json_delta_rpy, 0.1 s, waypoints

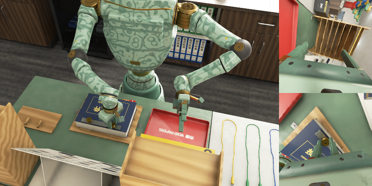R 552 -19 80, 0 -1 -100, 88 -48 0, 24. L 545 303 171, 97 11 -21, 21 1 98, 110. Base. Camera 1249 269 1147, -65 -14 -75, -22 98 0

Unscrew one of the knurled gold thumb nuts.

{"right": {"position": {"x": -0.2, "y": 0.3, "z": -0.9}, "rotation": {"roll": 0.4, "pitch": 0.3, "yaw": 11.1}, "grip": 0.00}, "left": {"position": {"x": 0.3, "y": 0.0, "z": -0.8}, "rotation": {"roll": -0.1, "pitch": 0.0, "yaw": 0.0}}, "base": {"forward": -0.1, "left": -0.2, "turn_left": 0.0}}
